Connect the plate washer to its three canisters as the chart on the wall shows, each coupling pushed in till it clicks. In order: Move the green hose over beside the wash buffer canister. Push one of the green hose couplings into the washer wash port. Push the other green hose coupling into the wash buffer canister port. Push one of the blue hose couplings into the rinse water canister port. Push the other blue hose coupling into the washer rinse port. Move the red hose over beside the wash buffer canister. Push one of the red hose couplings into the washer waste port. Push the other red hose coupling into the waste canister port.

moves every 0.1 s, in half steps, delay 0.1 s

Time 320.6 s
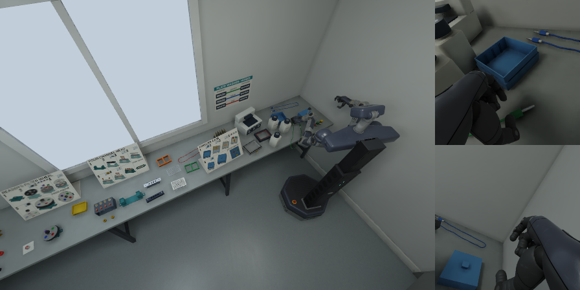C553 R788813608464586537471452583036t515512612i515582613m506543574r490540566l479539559e813854543 L712885617508593537598501478014t517474607i517432607m506456575r490460566l479461560e703857522

L500510498
hold
R500498498 L500498498
hold
L496506499
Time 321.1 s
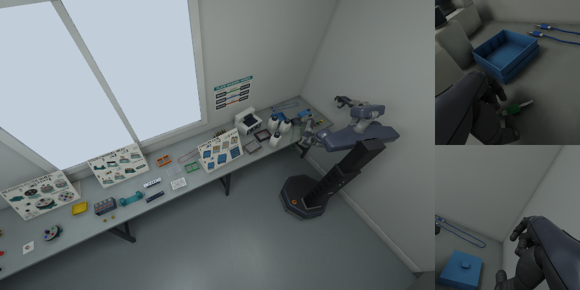C553 R788813607464586537471452583036t515512612i515582613m506543574r490540566l479539559e813854543 L712889617507593537598500479014t517474607i517432607m506456575r490460566l479461560e703857522

L488520501500496498500
L486528502
L492528500500498500500
L498524499
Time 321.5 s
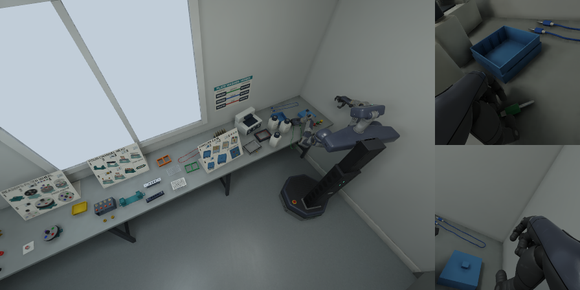C553 R788813607464586537471452583036t515512612i515582613m506543574r490540566l479539559e813854543 L711892618508593536598499481014t517474607i517432607m506456575r490460566l479461560e703857522

L501520498
L500512498
L499504496
hold
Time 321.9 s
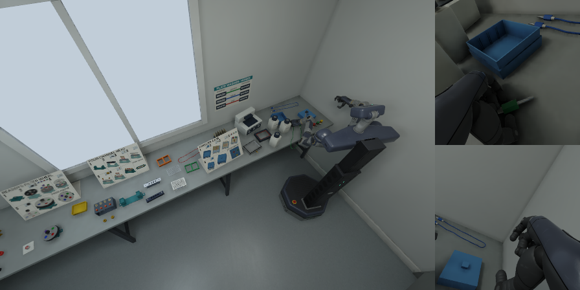C553 R788813607464586537471452583036t515512612i515582613m506543574r490540566l479539559e813854543 L711897618507593537598500481014t517473606i517432607m506456575r490460566l479461560e703857521

hold
Lt500496500i501504500
Lt500495500
L498500499i501504500
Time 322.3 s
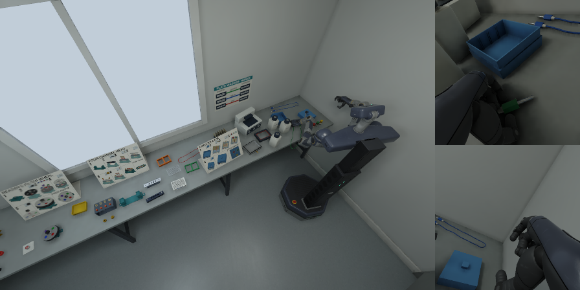C553 R788813607464586537471452583036t515512612i515582613m506543574r490540566l479539559e813854543 L711897618507593537598500481013t518473606i517433607m506456575r490460566l479461560e703857521

Li500504500
Li500504500
Lt499498500i500504500
Lt499499499i500502499
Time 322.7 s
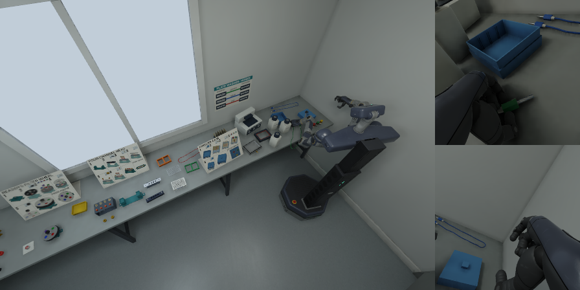C553 R788813607464586537471452583036t515512612i515582613m506543574r490540566l479539559e813854543 L711897618507593537598500481007t518469606i518438607m506456575r490460566l479461560e703857521

Lt500492496i501508496m500500497r500499498l500500498
L500500498t502485493i503514492r500500497
Lt501488494i502511494m500500497r500500497l500500497
L499494496t501491497i501507498m500500497r500500497
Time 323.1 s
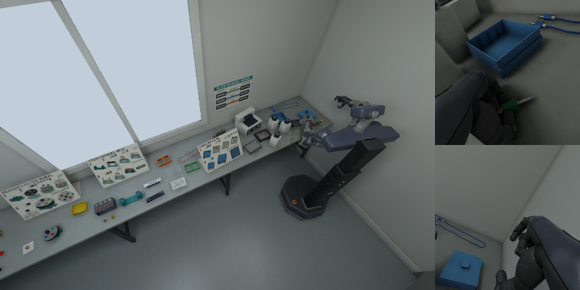C553 R788813608464586537471452583036t515512612i515582613m506543574r490540566l479539559e813854543 L710897618507593536598500481003t518467605i519441606m506456572r490460564l479460558e703857521

L502478485t501492497i500505499m500500497r500500497l501499498
L507458469502500501500m500500497r500500497l501499498
L509444446505498503500m500500497r500500497l500499498
L508436426507498504500t501491495i500507497m500500497l500500498e487526458
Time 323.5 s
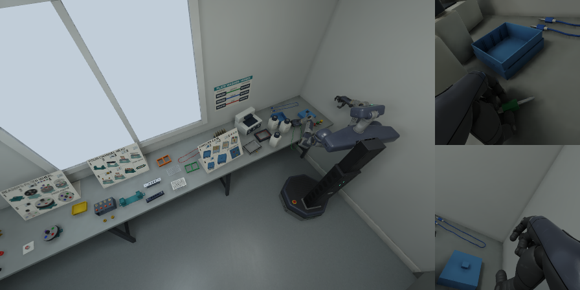C553 R788813608464586537471452583036t515512612i515582613m506543574r490540566l479539559e813854543 L711894616507593537598500481003t518467607i519441607m506456569r490460561l479460556e703859519

L503432415510498506500t502489494i501509496m500500497r500499497l500500498e484526453
L494432413508496506500t502488493i502511495m500500497l500499498
L486434415507496504500t502486492i502512494m500499498l500499498
L477434419507496502500t502484491i502513493m500499498r499499499
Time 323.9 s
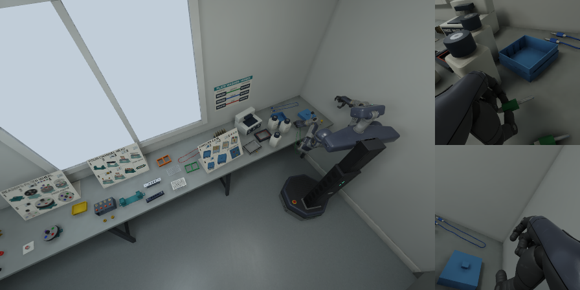C553 R788813607464586537471452583036t515512612i515582613m506543574r490540566l479539559e813854543 L712880600503591542598504483003t518467606i518441607m506456565r490459558l479459553e700864509

L468434422507494502500t502483490i503515492m500499499
L460432426507494502500r500498499
L449432430504492501500t503481489i502516491
L442434434504492501500i502516491
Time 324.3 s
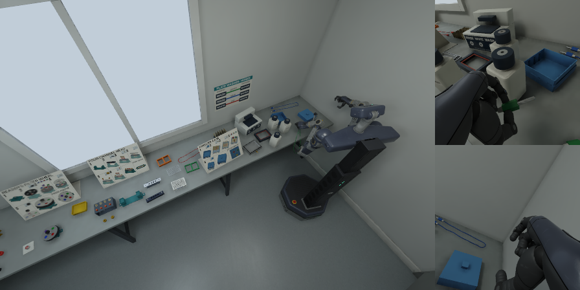C553 R788813607464586537471452583036t515512612i515582613m506543574r490540566l479539559e813854543 L706863581500588548599507487003t518466606i519442607m506455563r490458556l478458551e699868500

L434438443506490499500
L425442449506488499500e506504492
L416446455504488499500e516502500
L412450463503488497500e513496511
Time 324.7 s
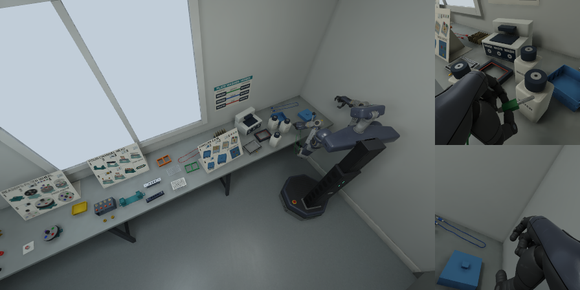C553 R788813607464586537471452583036t515512612i515582613m506543574r490540566l479539559e813854543 L691850568497586551600506495003t518466606i519442607m506455563r490457556l478458551e698869497

L406456472503486495500
L402464480503484495500
L398476489501482496500t503483490i502515492
L396486498500480494500t503485492i502513494
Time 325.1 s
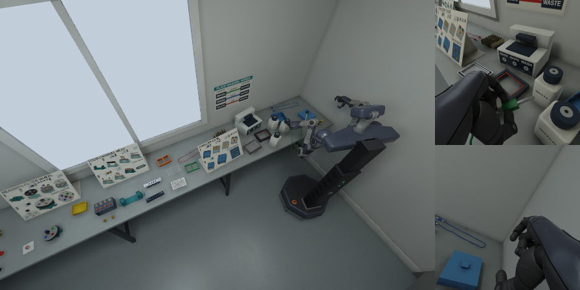C553 R788813607464586537471452583036t515512612i515582613m506543574r490540566l479539559e813854543 L671840562495585553600503505003t518466606i519442607m506455563r490457556l478458551e698867501

L394500506500480492500t502487493i501511495m500500499l500499499
L396514514500480492500t502485492i502512494
L403528523498478492500t502484491i503514493
L411542531498476490500t502482489i503515491
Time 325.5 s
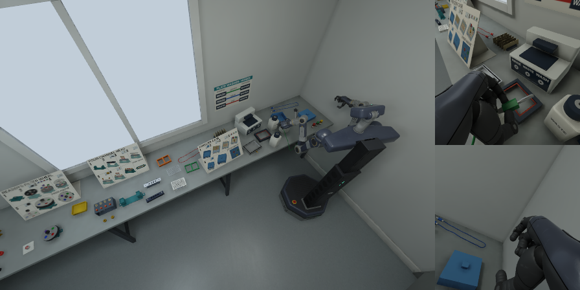C553 R788813608465586537471452583036t515512612i515582613m506543574r490540566l479539559e813854543 L647840563493585551598497519003t519467606i518442607m506455562r490457556l478458551e693864508

L423556536498476490500t502481489i503516491m500500501
L431568538498476490500l500501500
L444578541498478490500
L455584542496478491500
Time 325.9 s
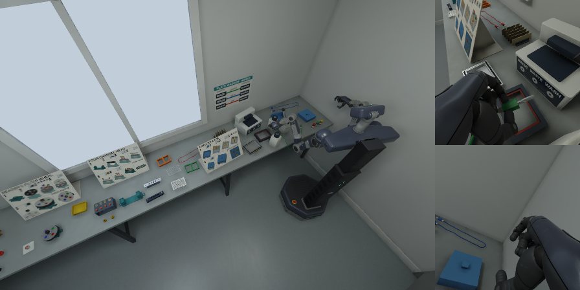C553 R788813608465586537471452583036t515512612i515582613m506543574r490540566l479539559e813854543 L629852571491587548593489536003t518466606i520442607m506455563r490457556l478458550e689862512

L466590544496478493500
L474592544496480493500
L483590539496480491500
L490580535496482493500
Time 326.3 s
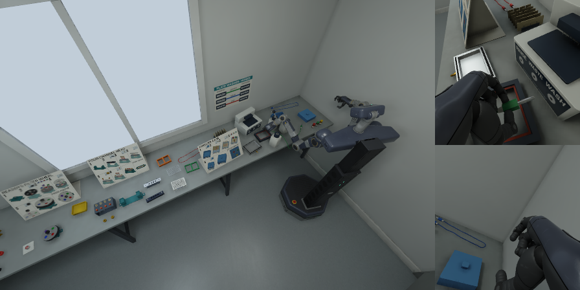C553 R788813607465586537471452583036t515512612i515582613m506543574r490540566l479539559e813854543 L621869579490589544586485550003t518466606i520442607m506455563r490457556l478458550e688860516

L494560526497488495500t502481489i502517490
L496538517t502483491i502516491
L498518507500498500500t501488494i501512494m500500499
L500504500t501491496i501509496l500499500
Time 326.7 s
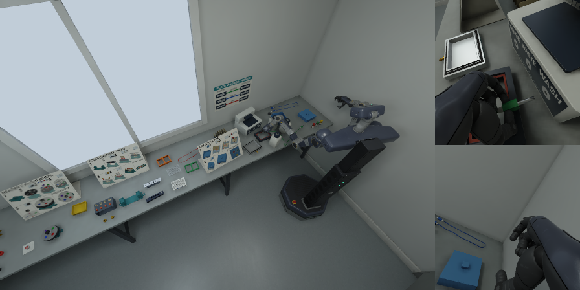C553 R788813608465586537471452583036t515512612i515582613m506543574r490540566l479539559e813854543 L619886587491591540579482559003t518466606i519442607m506455563r490457556l478458550e687857520

hold
Ll501500500
hold
hold
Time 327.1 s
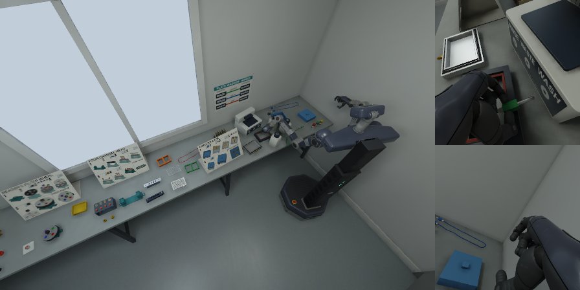C553 R788813607465586537471452583036t515512612i515582613m506543574r490540566l479539559e813854543 L619886587490591540578482560004t517467607i519442607m506455562r490457556l478458550e687857520

L490498511498498499500
L482500519495494495500
L484500517
L490498511
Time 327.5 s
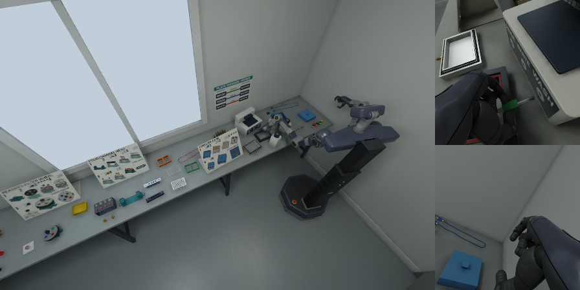C553 R788813607465586537471452583036t515512612i515582613m506543574r490540566l479539559e813854543 L617886589491592538577483561004t517467607i519442607m506455562r490457556l478458550e685854523

L494498508
L495498505
L493498506
L492498510
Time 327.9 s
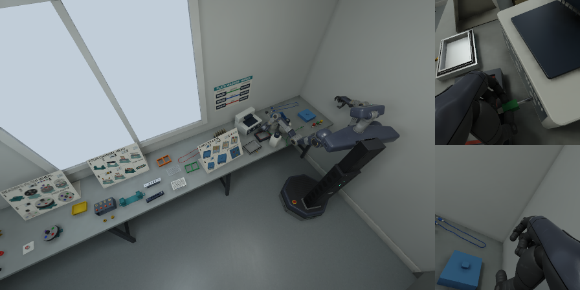C553 R788813607465586537471452583036t515512612i515582613m506543574r490540566l479539559e813854543 L615887592491592537576482562004t517467607i519442607m506455562r490457556l478458550e683852525

L492498510500496500500
L492498510498490500500
L491494513500488500500t502488494i501510495m500500501
L491494515500492498500t503487493i502512494
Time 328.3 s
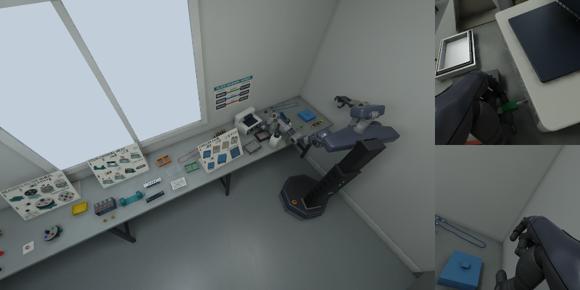C553 R788813607465586537471452583036t515512612i515582613m506543574r490540566l479539559e813854543 L613887594490593536574483565003t516467607i519442607m506455562r490457556l478458550e682849528

L494496508500498500500t505485492i503514493
L500498498500504502500t504483491i503515492
L501498496t505482490i504516490
Lt505481489i504517489
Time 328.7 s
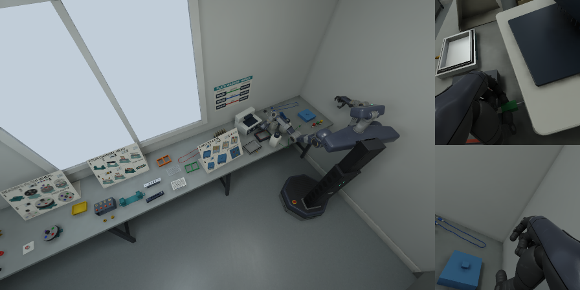C553 R788813608465586537471452583036t515512612i515582613m506543574r490540566l479539559e813854543 L613886595489593535572483567003t516467606i518442607m506455563r490457556l478458550e681847530

Lt504483490i503515491
Lt504481489i504517489
Lt503485492i503513492
Lt501495498i501505498
Lt500501500i500499500
Lt500502500i500498500
Lt500504501i499498500
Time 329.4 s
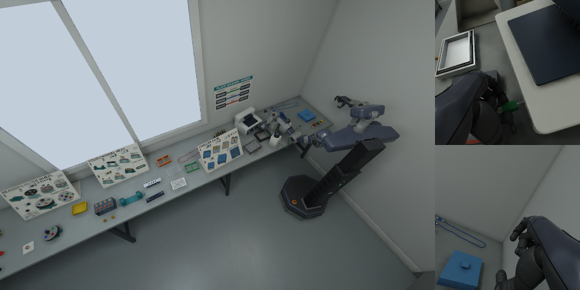C553 R788813607465586537471452583036t515512612i515582613m506543574r490540566l479539559e813854543 L613886595489593536573483566004t516467607i518441608m506455563r490457556l478458550e681847529

Lt501503500
Lt500502499
Lt501499499i500498500m500500502r500501501l500501501
L503498495m500501506r500501502l500501503
